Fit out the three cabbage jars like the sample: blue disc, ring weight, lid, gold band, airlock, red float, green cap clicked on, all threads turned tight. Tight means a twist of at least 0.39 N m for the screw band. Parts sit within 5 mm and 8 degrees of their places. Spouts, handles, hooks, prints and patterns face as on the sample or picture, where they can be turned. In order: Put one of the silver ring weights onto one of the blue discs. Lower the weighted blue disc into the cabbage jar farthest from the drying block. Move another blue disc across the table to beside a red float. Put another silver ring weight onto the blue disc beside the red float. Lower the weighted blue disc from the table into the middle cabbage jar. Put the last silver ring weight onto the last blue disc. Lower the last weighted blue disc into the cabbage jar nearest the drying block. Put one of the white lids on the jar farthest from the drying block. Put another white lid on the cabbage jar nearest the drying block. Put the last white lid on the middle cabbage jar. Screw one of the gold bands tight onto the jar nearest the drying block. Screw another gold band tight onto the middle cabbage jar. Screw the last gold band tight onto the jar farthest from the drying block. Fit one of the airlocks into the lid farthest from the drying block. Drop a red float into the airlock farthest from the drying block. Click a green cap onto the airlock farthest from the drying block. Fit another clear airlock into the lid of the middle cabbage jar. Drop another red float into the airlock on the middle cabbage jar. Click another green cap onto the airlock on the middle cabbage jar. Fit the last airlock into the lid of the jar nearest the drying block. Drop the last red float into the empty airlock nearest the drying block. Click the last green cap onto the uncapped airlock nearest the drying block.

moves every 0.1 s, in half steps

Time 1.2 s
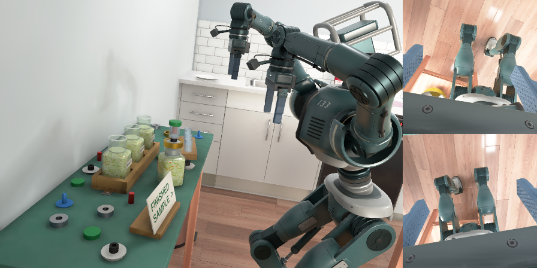C518 R531540546501600500496500600110e576499605 L555556477500600501496499600110e587515410

hold
R500494500 L500494500
R500482500e500482500 L500482500e500482500
R500464500e500464500 L500464500e500464500
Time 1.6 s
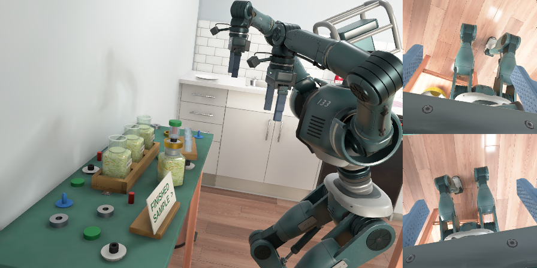C518 R531537546501600500496500600110e576498605 L555553477500600501496499600110e587514410

R500450500e500454500 L500450500e500452500
R500446500e500454498 L500446500e500452502
R500450500e500454498 L500450500e500454502
R500456500e500456500 L500456500e500456500
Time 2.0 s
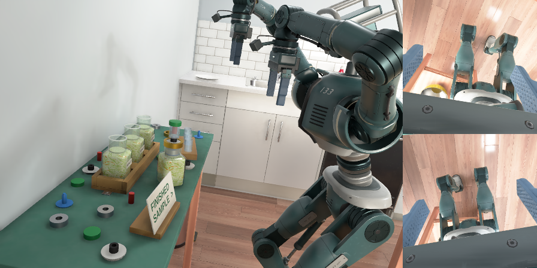C518 R531527546501600500496500600110e576488605 L555542477500600501496499600110e587504410

R500464500e500458502 L500464500e500460498
R500478500e500466504 L500478500e500468498
hold
hold
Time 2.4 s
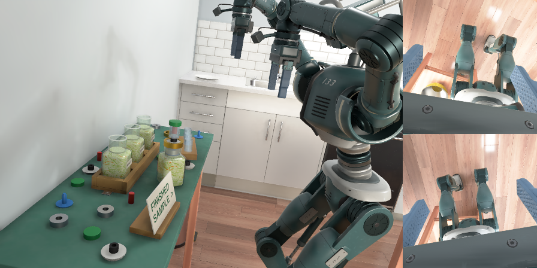C518 R531523546500600500496500600110e576482605 L555538477500600501496499600110e587497410

hold
hold
hold
B502501499
B507505498
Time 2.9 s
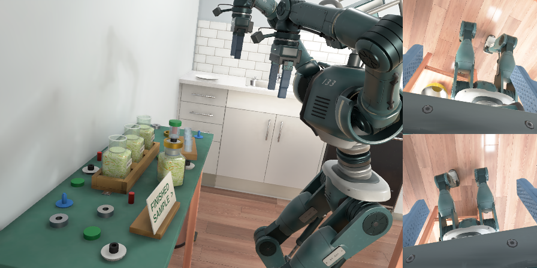C518 R531523546500600500496500600110e576482605 L555538477500600501496499600110e587498410

B515511495
B523517492
B530523489
B537527487
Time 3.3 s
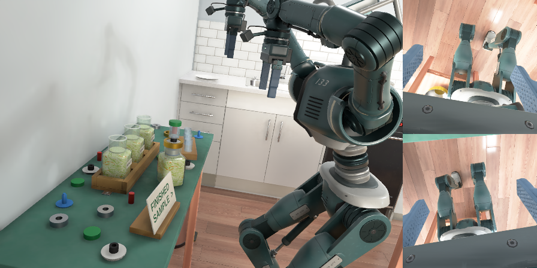C518 R523523542500600500498500600110e569482600 L546538472500600501498499600110e576498404

B542531485
B546533484
B549535483
B551536482
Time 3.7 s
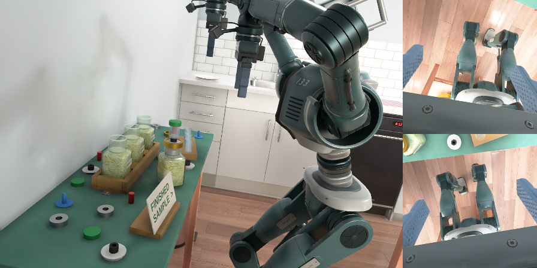C518 R506523533500600500502500600110e554482589 L526538462500600501502499600110e553498393

B551537482
B549536483
B546534484
B542531485
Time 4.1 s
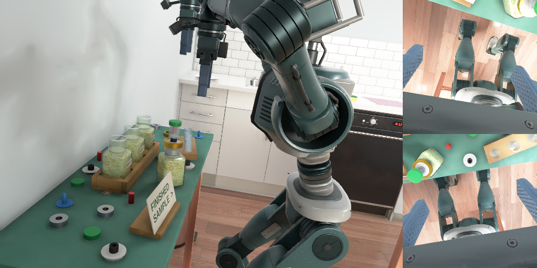C518 R486523523501600500507500600110e537482577 L502538451500600501507499600110e526498381

B538527486
B532523489
B525518491
B517513494
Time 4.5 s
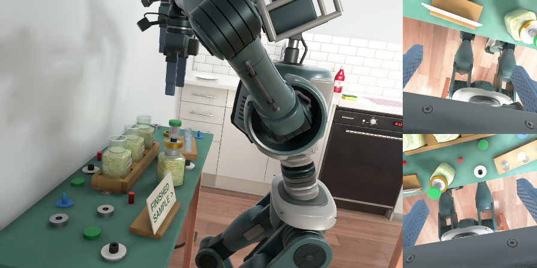C518 R472523518501600500511500599110e526482569 L486538445500600501511499599110e508498375

B509507496
hold
hold
hold
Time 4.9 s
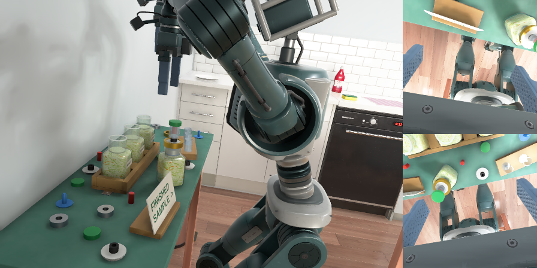C518 R471523517501600500512500599110e524482568 L484538445500600501512499599110e504498373

hold
hold
R503496508 L494494498
R508494521500502500460 L486492493500500500460
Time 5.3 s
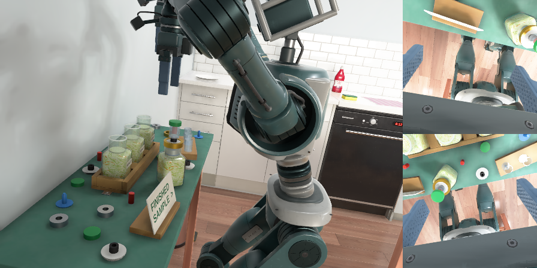C518 R471522518501600500512500599110e524482569 L483538444500600501512499599110e505498373

R519508546500506502460 L471508486500500500460
R527528566500510504460 L454532478500500500460
R534546581500510504460e551526574 L440554475500500500460
R535556587502510504460e552536576 L432566471500500500467
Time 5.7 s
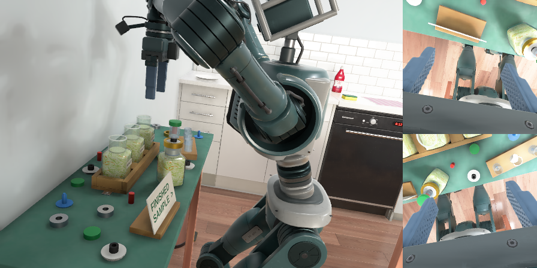C518 R476527530498600500517500599082e532486580 L475543440500600501512499599079e502502371

R537564587502512502460e544560584 L432576469
R537566587502512502460 L432578469
R536568585502510502463 L434580471e485534493
R536568583502510504500e547584570 L436580471e484530495
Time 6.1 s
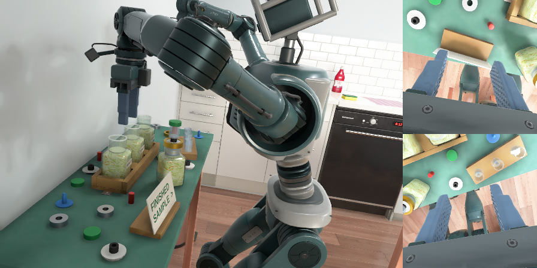C518 R483541548496600501525500597046e541499597 L460560434500600501512499599055e499511369

R534570583502510504500 L438580471e482532499
R534572583502512502500 L438582473e482532501
R534574581502510502500 L438584473
R534574579502510502500e557608538 L440584471
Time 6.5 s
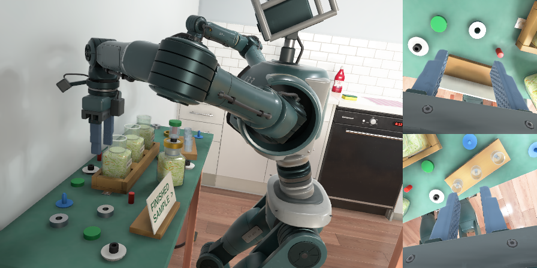C518 R490556565493600502532500595027e553518609 L447577428500600501512499599055e495517369

R534576581502510502500 L440584473
R532576581502510502500 L442586475
R532576577502510502500 L444588476500502502500
R532578575502510502500 L448588476
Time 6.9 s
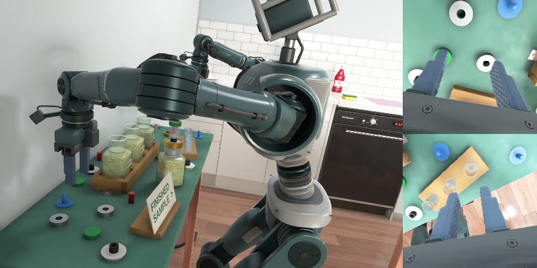C518 R497572582491600504539500592027e566540613 L435595422500600500512500599055e489525372

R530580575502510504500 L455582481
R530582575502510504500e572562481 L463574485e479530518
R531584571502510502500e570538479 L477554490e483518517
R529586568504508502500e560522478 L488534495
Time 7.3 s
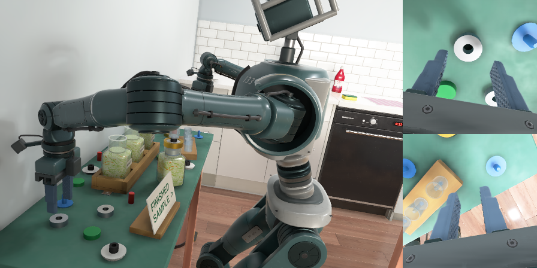C518 R503589597489599505545501589027e581554609 L428610418500600500513500599055e485532376

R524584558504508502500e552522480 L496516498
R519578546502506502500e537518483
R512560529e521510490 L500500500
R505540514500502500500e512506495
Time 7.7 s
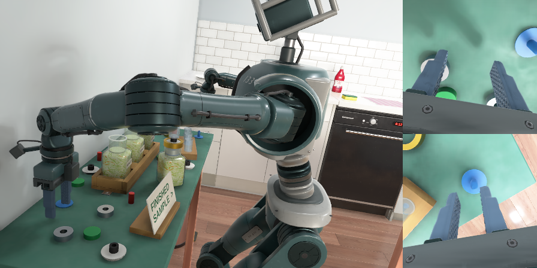C518 R507605607488599506549500587027e589557606 L427613418499600500513500599055e484532376

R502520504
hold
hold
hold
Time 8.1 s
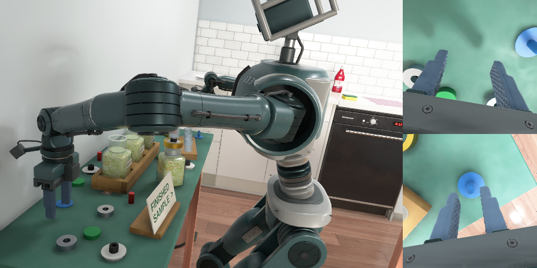C518 R508607608488599506549500587027e589558605 L427613418499600500513500599055e485532376

hold
L502488496
L509478487500496500500
L525476460500492500500
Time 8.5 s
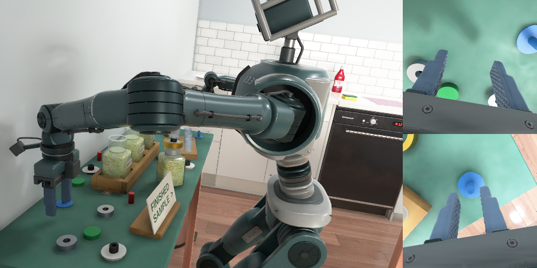C518 R508607608488599506549500587027e589558605 L429610416499600500511500599055e486531375

L541484435500488498500
L548500421500486498500
L548512425498486500500
L534520446498488500500
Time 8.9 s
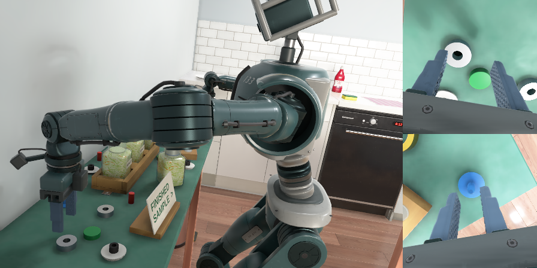C518 R508607608488599506549500587027e589558605 L438610401500600500501500600055e497532363

L518518469
L507514486
hold
hold
hold
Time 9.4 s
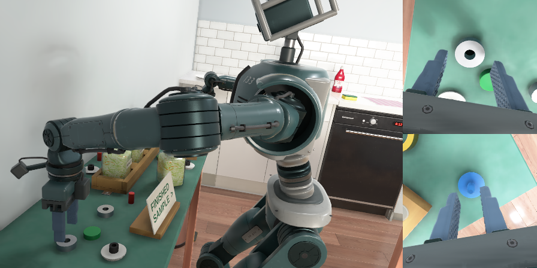C518 R508607608488599507549500587027e589558605 L440612398500600499500501600055e500533360

L502510500
L502522500500498500500
L502534500
L500538500
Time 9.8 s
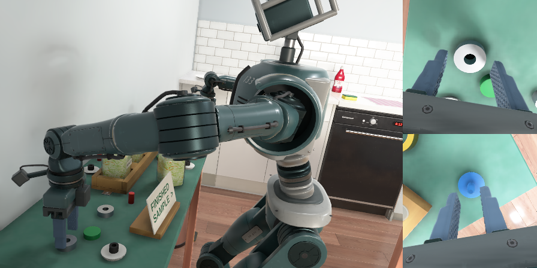C518 R508607608488599507549500587027e589558605 L440617398500600499499501600055e499535361

L500530500
L500518500
hold
L500502500
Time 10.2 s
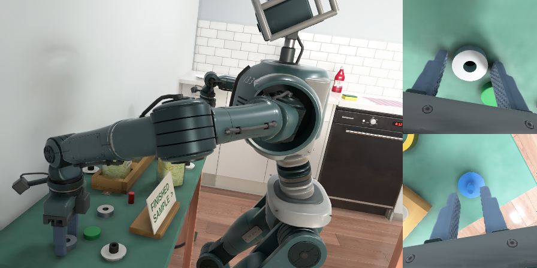C518 R508607608488599507549500587027e589558605 L440621398500600499499501600055e498536361

L500500500502500500481
hold
hold
hold
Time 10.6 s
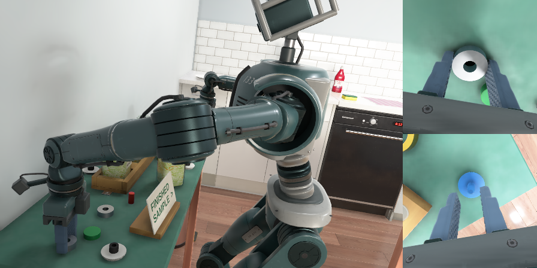C518 R508607608488599507549500587027e589558605 L440621398500600500499500600040e498536361

hold
hold
L500500500500500500493
L500500500500500500504
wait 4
L500490500
L500478502
L493464515e493480508
L486456531
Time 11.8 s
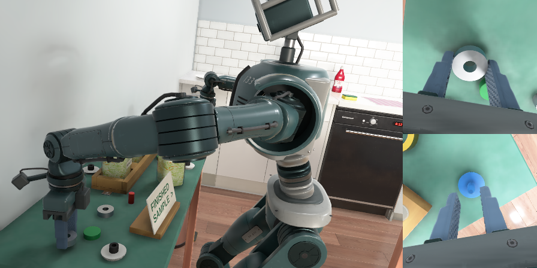C518 R508607608488599507549500587027e589558605 L440617399500600500499500600040e498535361

L476454556
L468458576
L463464587
L461472591
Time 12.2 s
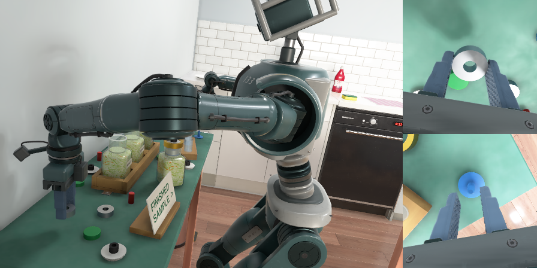C518 R508607608488599507549500587027e589558605 L433608414500600500499500600040e490531370

L461478593
L461484593
L463492585
L470502572e465500566
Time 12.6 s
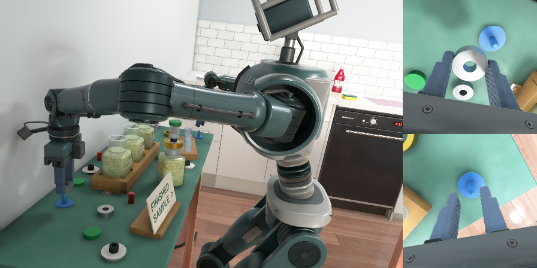C518 R508607608488599507549500587027e589558605 L425605432500600500499500600040e479530385

L480510549
L488514525
L495510508
hold
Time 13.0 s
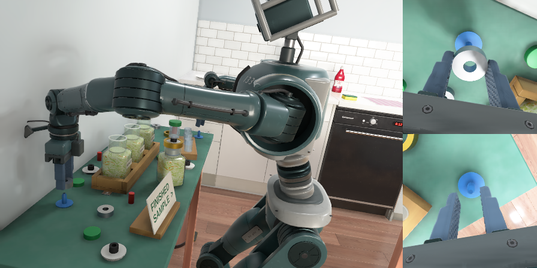C518 R508607608488599507549500587027e589558605 L422607439500600500499500600040e476531391

L500500500
R500500500 L500500500498500500500
hold
hold
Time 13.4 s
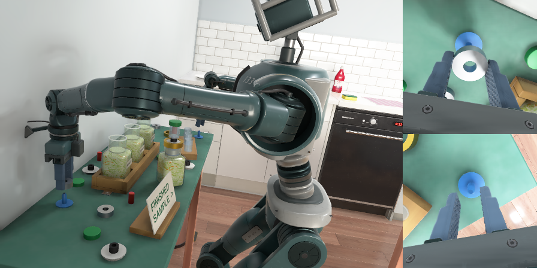C518 R508607608488599507549500587027e589558605 L422607439500600499499501600040e476531392

L500508498
L500520498
L498532496502500500500
L498538498
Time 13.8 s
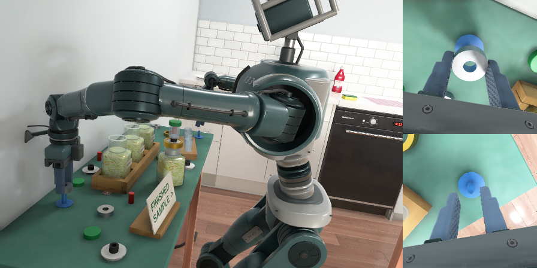C518 R508607608488599507549500587027e589558605 L422611439500600500499500600040e476533392

L500540498
L500536500
L500526500
L500514500
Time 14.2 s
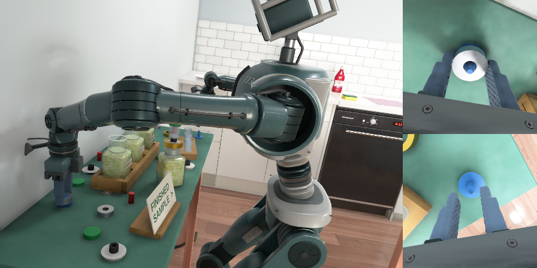C518 R508607608488599507549500587027e589558605 L422619439500600500499500600040e475537393

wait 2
L500500500
hold
L500500500500500500510
L500500500500500500506
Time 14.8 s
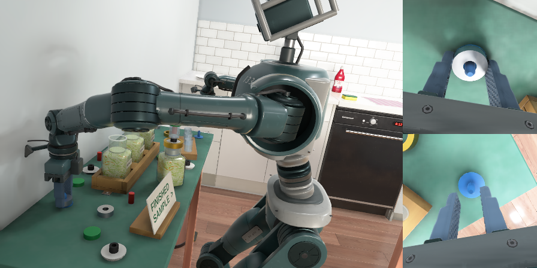C518 R508607608488599507549500587027e589558605 L422619439500600500499500600041e475537393

hold
hold
L500500500
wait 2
L500492500
L500486500
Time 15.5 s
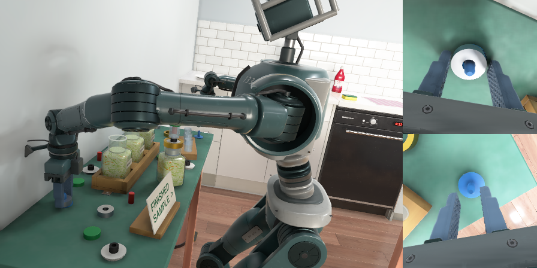C518 R508607608488599507549500587027e589558605 L422619439500600500499500600046e475537393

L500484500
L500488500498502502500
hold
L500498500
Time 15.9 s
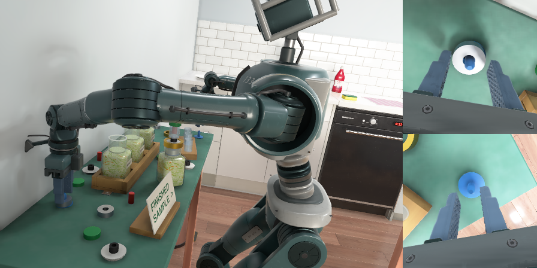C518 R508607608488599507549500587027e589558605 L422616439499600499500501600046e475536392

hold
L500500500500500500462
hold
hold
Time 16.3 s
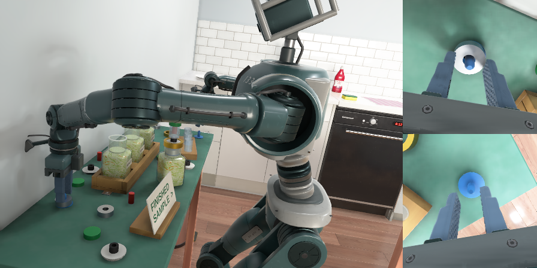C518 R508607608488599507549500587027e589558605 L422616439499600499500501600031e475536392

hold
hold
hold
L500500500500500500495
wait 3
